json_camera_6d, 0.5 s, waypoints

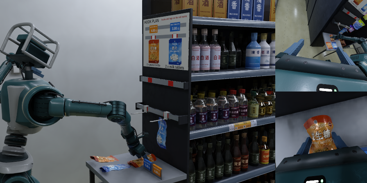R 36 393 1671, 43 81 40, 54 12 -83, 70. L -634 -115 1914, 87 48 9, 18 -15 -97, 110. Base. Camera 649, 0 -99 -15
{"right": {"position": [0.036, 0.393, 1.671], "rotation": [0.722, -0.575, 0.385, 0.540, 0.121, -0.833], "gripper": 0.070}, "left": {"position": [-0.634, -0.115, 1.914], "rotation": [0.450, -0.867, 0.215, 0.178, -0.149, -0.973], "gripper": 0.110}, "base": [0.000, 0.000, 0.000]}

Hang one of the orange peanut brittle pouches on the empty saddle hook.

{"right": {"position": [0.036, 0.394, 1.672], "rotation": [0.722, -0.575, 0.385, 0.540, 0.121, -0.833], "gripper": 0.048}, "left": {"position": [-0.634, -0.115, 1.914], "rotation": [0.451, -0.866, 0.215, 0.178, -0.149, -0.973], "gripper": 0.110}, "base": [0.000, 0.000, 0.000]}
